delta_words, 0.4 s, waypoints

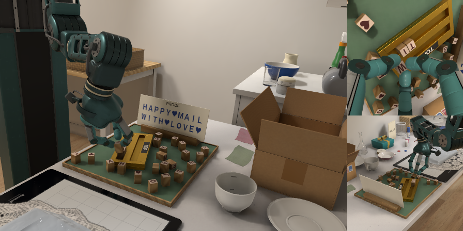R -118 319 661, 24 86 44, 81 -43 40, 13, tips 0 -17 152, 8 5 149, -15 9 152. Base. Camera 399, 3 35 94, 100 -8 0

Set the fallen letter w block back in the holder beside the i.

R down 10 away 4 ccw 1 close 12t500506497i500500500m509495496 B500500500
